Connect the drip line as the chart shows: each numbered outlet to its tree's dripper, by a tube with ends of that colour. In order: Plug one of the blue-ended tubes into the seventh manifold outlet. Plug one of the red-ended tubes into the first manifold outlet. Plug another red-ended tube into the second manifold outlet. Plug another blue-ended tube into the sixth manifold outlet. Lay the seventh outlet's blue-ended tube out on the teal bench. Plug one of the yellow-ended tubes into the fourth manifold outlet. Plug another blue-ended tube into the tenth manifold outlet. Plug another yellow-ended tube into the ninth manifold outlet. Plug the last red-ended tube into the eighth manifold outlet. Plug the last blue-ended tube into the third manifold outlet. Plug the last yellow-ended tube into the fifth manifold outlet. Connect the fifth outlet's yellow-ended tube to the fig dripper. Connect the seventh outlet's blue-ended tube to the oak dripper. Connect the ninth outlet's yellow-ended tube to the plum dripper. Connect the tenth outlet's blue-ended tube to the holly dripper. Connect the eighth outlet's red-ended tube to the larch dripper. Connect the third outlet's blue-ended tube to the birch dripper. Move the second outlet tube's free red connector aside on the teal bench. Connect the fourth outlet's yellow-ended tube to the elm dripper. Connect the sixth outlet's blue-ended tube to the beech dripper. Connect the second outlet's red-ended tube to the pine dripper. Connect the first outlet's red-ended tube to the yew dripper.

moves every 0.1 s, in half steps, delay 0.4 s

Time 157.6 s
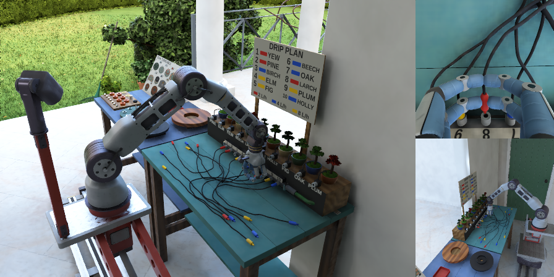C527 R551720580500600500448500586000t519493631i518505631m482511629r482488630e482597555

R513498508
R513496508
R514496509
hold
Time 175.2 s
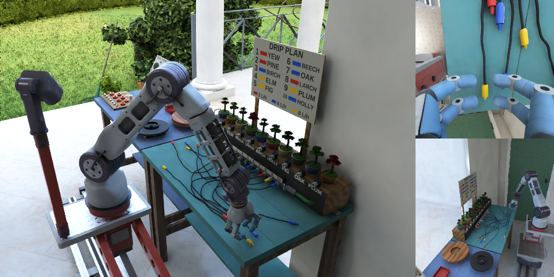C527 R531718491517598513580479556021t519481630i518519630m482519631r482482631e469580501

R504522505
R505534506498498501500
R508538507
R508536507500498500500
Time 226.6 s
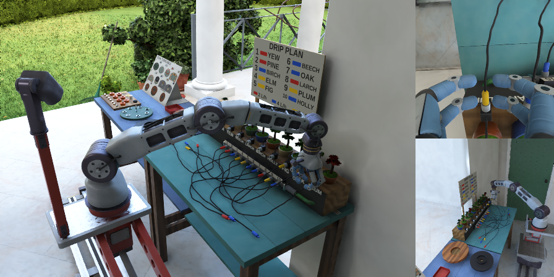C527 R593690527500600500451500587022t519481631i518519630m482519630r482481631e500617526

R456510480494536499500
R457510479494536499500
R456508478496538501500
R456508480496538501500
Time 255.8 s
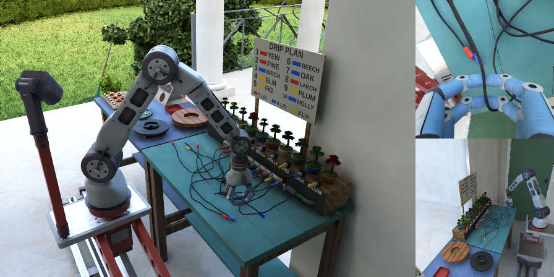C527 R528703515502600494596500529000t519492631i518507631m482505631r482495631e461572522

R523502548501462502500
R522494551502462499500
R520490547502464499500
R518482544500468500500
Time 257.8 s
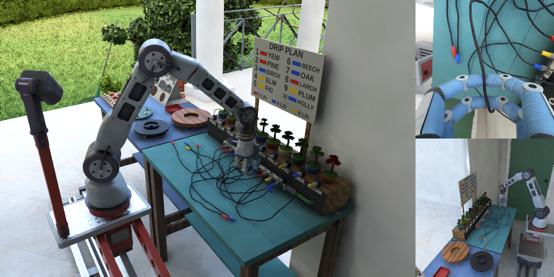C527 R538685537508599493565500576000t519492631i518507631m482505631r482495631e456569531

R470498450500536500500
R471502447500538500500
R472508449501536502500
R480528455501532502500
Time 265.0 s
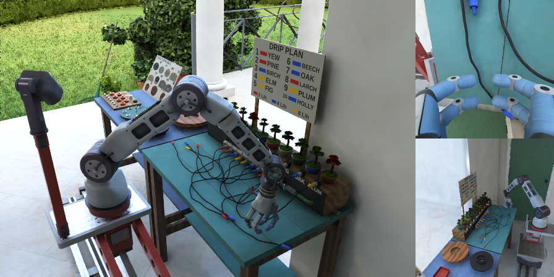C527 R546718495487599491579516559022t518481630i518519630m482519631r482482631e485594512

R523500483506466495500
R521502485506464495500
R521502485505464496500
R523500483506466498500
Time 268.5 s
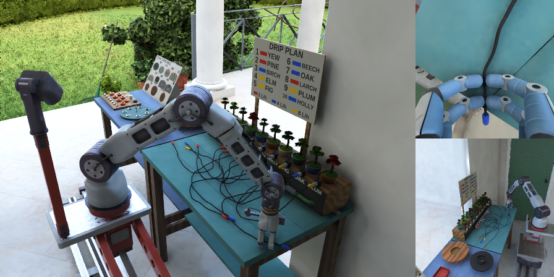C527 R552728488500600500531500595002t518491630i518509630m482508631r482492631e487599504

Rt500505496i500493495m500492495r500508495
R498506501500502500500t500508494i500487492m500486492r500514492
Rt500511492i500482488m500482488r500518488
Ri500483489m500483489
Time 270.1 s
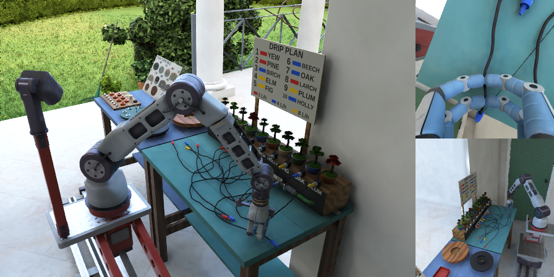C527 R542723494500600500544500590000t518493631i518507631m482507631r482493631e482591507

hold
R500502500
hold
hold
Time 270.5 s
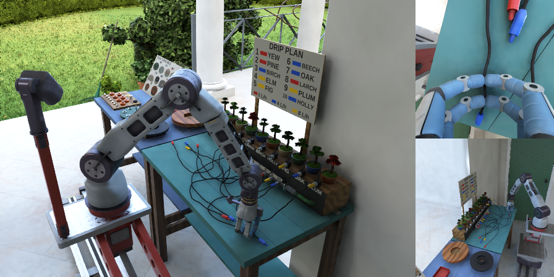C527 R535727498501600500554500584000t518493631i518507631m482507631r482493632e479588509

Rt500509494i500486491m500486490r500515490
Rt500501497i500496496m500496495r500505495
Rt500492499i500507499m500507498r500493498
Rt500489500i500511500m500512500r500488500
Rt500488501i500513501m500512501r500487500
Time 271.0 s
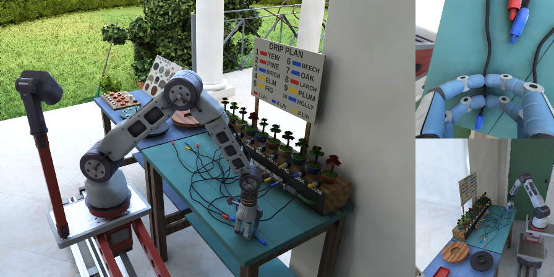C527 R535727498500600500554500584000t518493631i518507631m482507631r482493632e480589510

Rt500494501i500508501m500508501r500492501
Rt500499500i500503500m500503500r500497500
hold
Rm500499500r500501500
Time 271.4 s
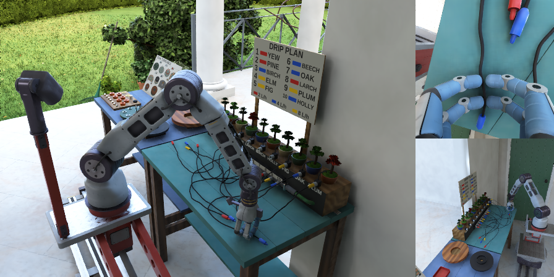C527 R535727498500600500554500584009t518487630i518512630m482512630r482488630e480589510

hold
hold
hold
hold
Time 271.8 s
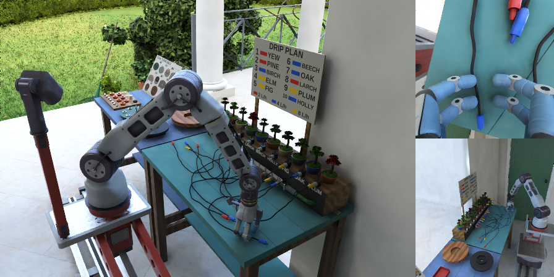C527 R535727498500600500554500584022t518481631i518519631m482519631r482481631e480589509

hold
hold
R500488500
R502470499
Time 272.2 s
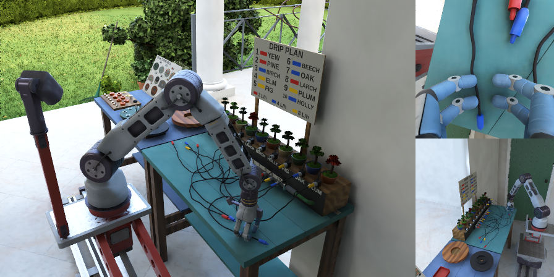C527 R535727498500600500554500584021t518482631i518519631m482518631r482482631e480589509

R511446494495500504500
R521434487489500508500
R533456481481500511500
R541488475478502514500
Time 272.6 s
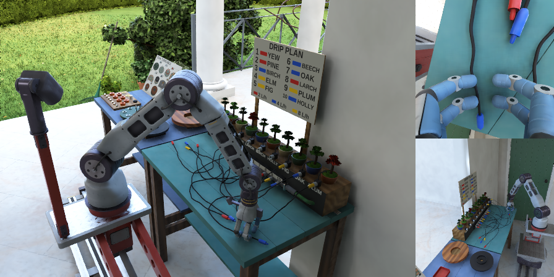C527 R535726498500600500554500584021t518482631i518519631m482518631r482482631e479588510

R536514478481502511500
R523520483486502508500
R510514493
hold
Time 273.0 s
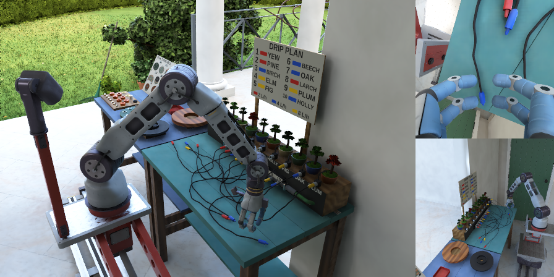C527 R539715496496600493554509584021t518482631i518519631m482518631r482482631e477585512

hold
hold
R499512498500496500500
R496524495500492500500
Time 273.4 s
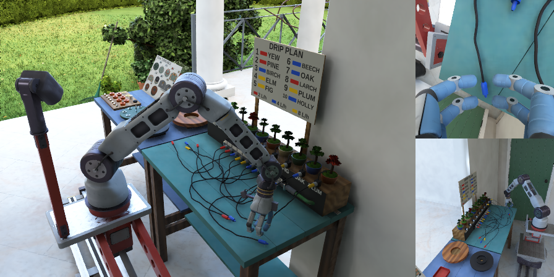C527 R544718492489598483554521582021t518482631i518519631m482518631r482482631e483592513

R494536492500488500500
R493538490500488500500
R494536492500488500500
R495528494500492500500
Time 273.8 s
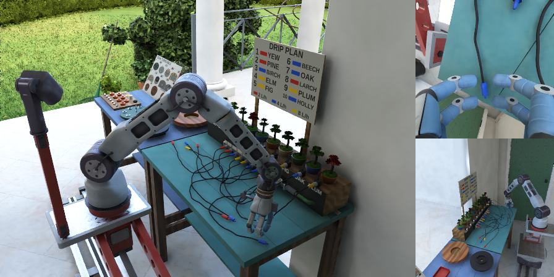C527 R544720492489598482552521583021t518482631i518519631m482518631r482482631e484592513

R498516497500496500500
R498506497500498500500i500500501
Rm500501501
hold
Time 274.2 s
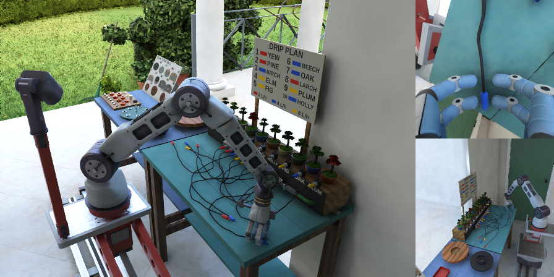C527 R543727490490598482545521587021t518482631i518519631m482518631r482482631e486595512

Rt500501500i500500502m500500501r500502500
Rt500505500i500497501m500496501r500505500
Ri500496501
Rt500504500i500496501m500496501r500505500
Rt500503500i500496501m500496501r500505500
Rt500503500i500496501m500496501r500505500
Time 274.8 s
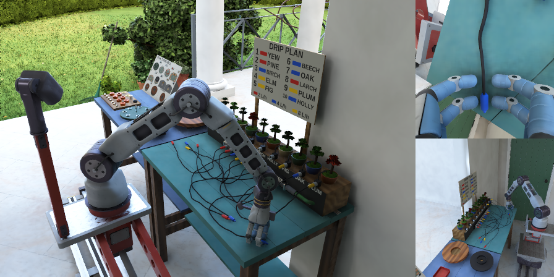C527 R543728490491598482544520588020t518482631i518518629m482518630r482482631e486596511

Rt500503500i500496501m500500501r500500499
Rt500504500i500496501m500501500r500500499
Rt500504500i500495500
Rt500504500i500495500
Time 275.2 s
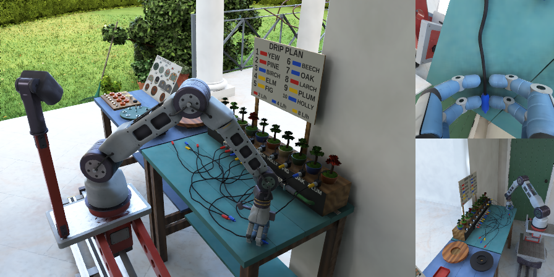C527 R543728489491598482544520588010t518487631i518513630m482513630r482487631e486596511

Rt500504500i500495500
Rt500504499i500495500
Rt500500499i500499499
Rt500506495i500490494m500491495r500509495
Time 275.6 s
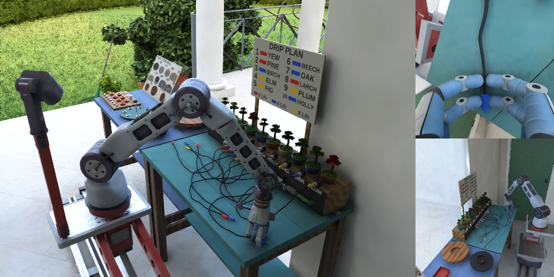C527 R543728489491598482544520588002t518491631i518509631m482513630r482487631e486596511

Rt500512491i500482487m500482489r500518489
Rt500516488i500476482m500477484r500523484
R500502500i500477483m500478485r500522485
R501492502
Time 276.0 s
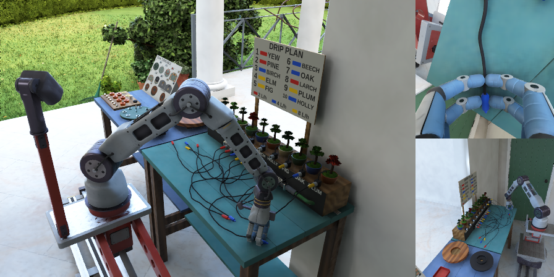C527 R543728489491598482544520588000t518493632i518508631m482513630r482487631e486596511

R501476504
R504446509
R506424511
R506408511
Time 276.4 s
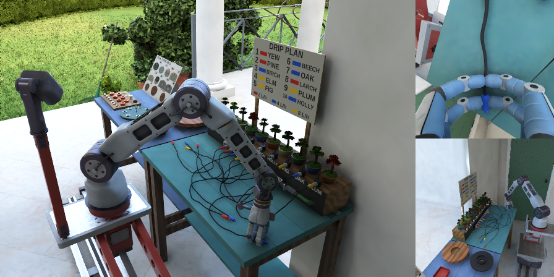C527 R543728489491598482544520588000t518494630i518507630m482512630r482489629e486596511

R505402514500498500500
R504410536502490499500
R505428564504480499500
R508456588504470499500
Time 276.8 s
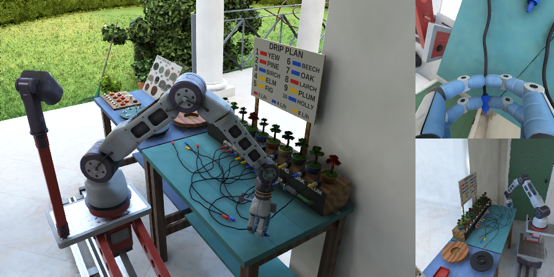C527 R543718491491598482544521587000t518494630i518507630m482512630r482489629e482591513

R510480604507464500500
R510492612507462500500
R509494610509462498500
R509494610509462498500
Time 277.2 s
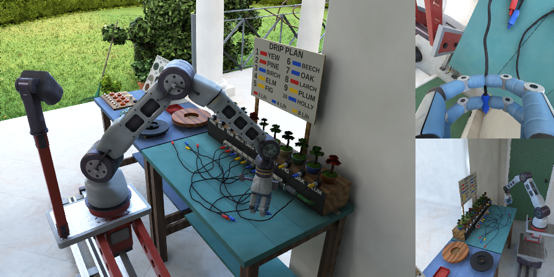C527 R545699499493598482537519591000t518494630i518507630m482512630r482489629e473581517

R509494610510464500500
R510494612508464501500
R512494611508462501500
R510494612508462501500
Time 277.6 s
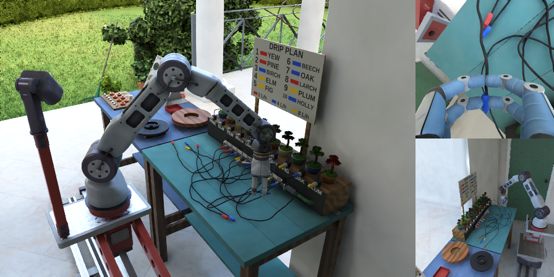C527 R547696522498599486511514598000t518494630i518507630m482512630r482489629e471579527

R509494610508462501500
R510494612510462503500
R512496608508464504500
R519502593507470502500
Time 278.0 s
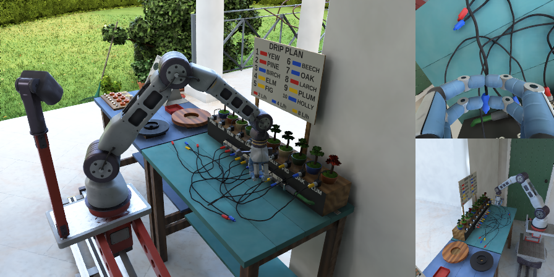C527 R550695545501600492484508598000t518494630i518507630m482512630r482489629e471580537

R526508575506478501500
R527514547
R523516525
R514510509500500500500
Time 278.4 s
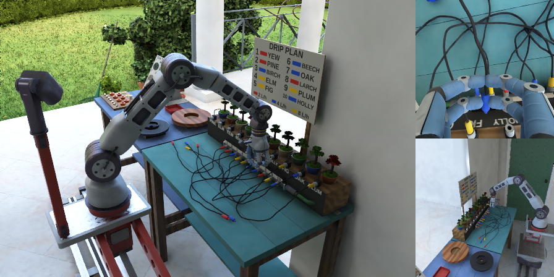C527 R552694569501600498457502590000t518494630i518507630m482512630r482489629e473584546

hold
hold
R500500497502500499500
hold
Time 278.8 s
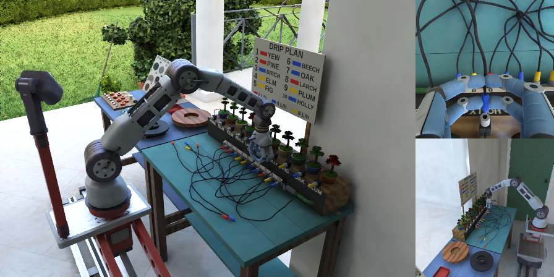C527 R557696580500600500449500586000t518494630i518507630m482512630r482489629e478591552

hold
hold
hold
R507502502500498500500
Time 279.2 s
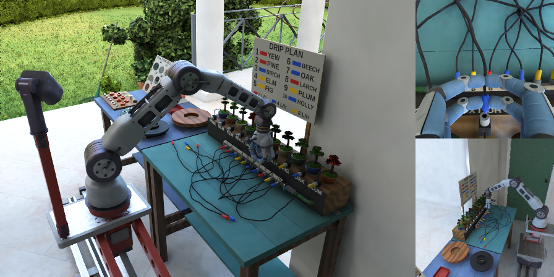C527 R558697581500600500449500586000t518494630i518507630m482512630r482489629e478592552

R512504503500496500500
R514506505
R511506504
R509504506
R508502504
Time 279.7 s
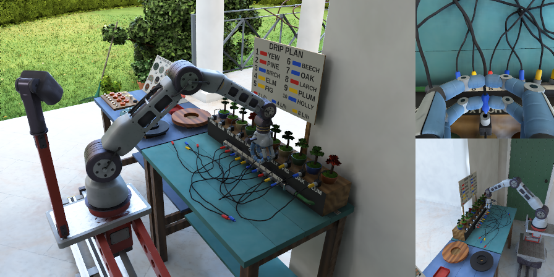C527 R559697581501600500448500585000t518494630i518507630m482512630r482489629e479592552

R505502504500498500500
hold
R501500502500500500500
R501500502
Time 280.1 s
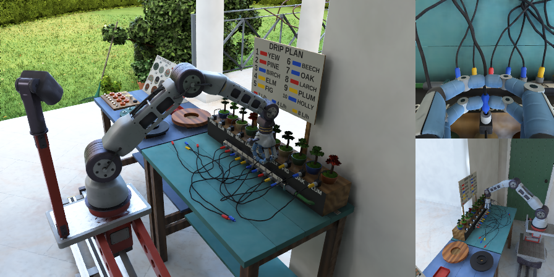C527 R561698582500600500447500585000t518494630i518507630m482512630r482489629e481594553

hold
hold
R506500505
R510500507
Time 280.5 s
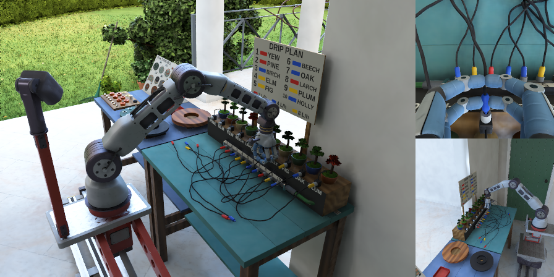C527 R562698582500600500447500585000t518494630i518507630m482512630r482489629e481595553

R513498508
R513498508
R512498509
hold
hold
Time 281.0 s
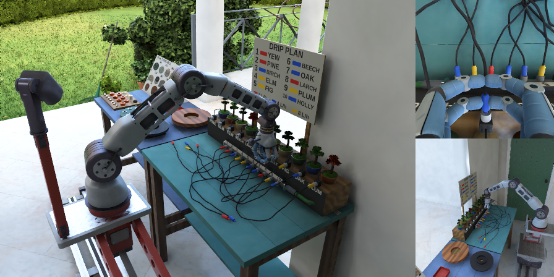C527 R562698582500600500447500585000t518494630i518507630m482512630r482489629e482596553

hold
hold
hold
R501500502
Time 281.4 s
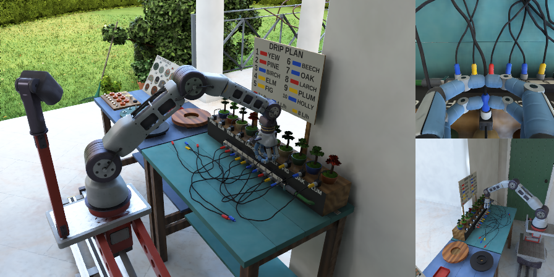C527 R563698583500600500447500585000t518494630i518507630m482512630r482489629e482597554

R497500500
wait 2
Rr500521486
Rt500508493i500485490m500484490r500515491
Rt500497498i500499497m500496497r500503498
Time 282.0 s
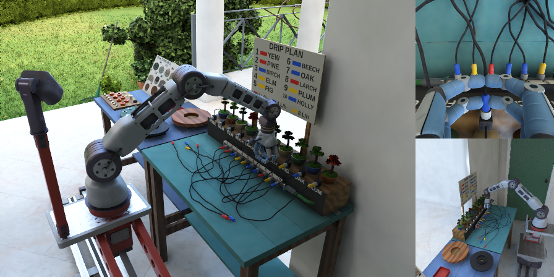C527 R563698583501600500447500585000t518494630i518507630m482512630r482489629e482596553

Rt500488500i500510500m500506500r500493501
Rt500488501i500512501m500508501r500492502
R499500498t500489501i500513502m500508501r500491502
Rt500496500i500506501m500504501r500495501
Rt500499500i500501500r500499500
R500498500t500501500i500499500
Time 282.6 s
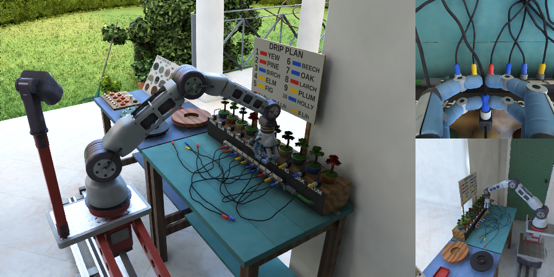C527 R563698583500600500447500585008t518487630i518511629m482514629r482487629e482596553

R497488500m500499500
R492474496t500501500
R478458484501504502500
R462452468501512502500
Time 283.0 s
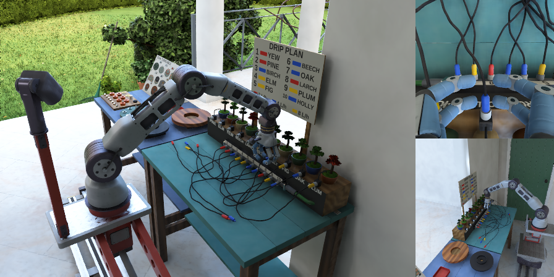C527 R563698583500600500447500585023t518480630i518519630m482519631r482481631e482596553

R442472451503520500500
R427502437504528502500
R419518430505532504500
R419522430505534504500
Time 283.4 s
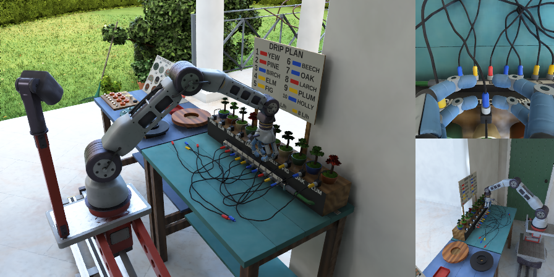C527 R560691580500600501448499586021t518481630i518519630m482518630r482481631e479592552

R425522431505536504500
R433522430505536504500
R444522434506536501500
R454522437506536501500
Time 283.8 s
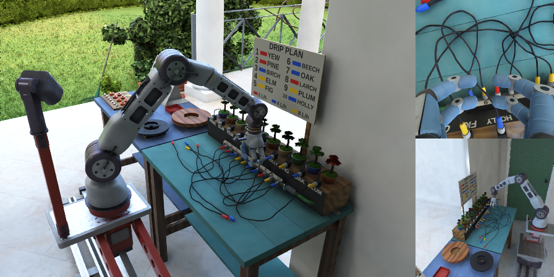C527 R544691568499600504467496594021t518481630i518519630m482518630r482481631e469580544

R463524440506538501500
R470524443506538501500
R472526446506536501500
R471528447507536500500
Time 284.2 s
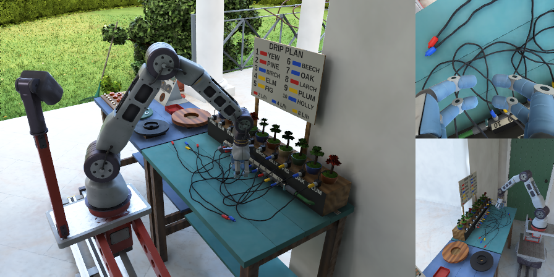C527 R530696554500600509494492599021t518481630i518519630m482518630r482481631e461572536

R468534449506538498500
R466538450504536499500
R466542453504536499500
R464544454505536496500
